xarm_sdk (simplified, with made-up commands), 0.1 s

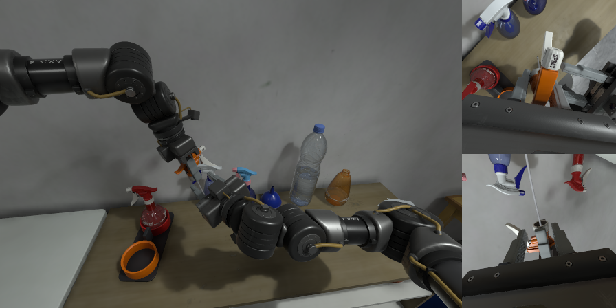R 506 117 280, 73 66 -18, -68 69 -25, 44. L 535 151 285, 5 -29 -95, -68 -71 18, 32. Camera 129 9 629, 83 8 -56, 10 -100 0
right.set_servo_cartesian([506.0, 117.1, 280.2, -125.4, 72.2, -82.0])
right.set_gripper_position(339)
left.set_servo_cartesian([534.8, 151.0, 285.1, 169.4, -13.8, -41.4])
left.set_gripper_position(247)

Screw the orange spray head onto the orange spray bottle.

right.set_servo_cartesian([494.2, 67.3, 263.4, -125.6, 72.2, -82.2])
left.set_servo_cartesian([518.0, 134.2, 296.7, 171.1, -12.0, -42.8])
left.set_gripper_position(0)
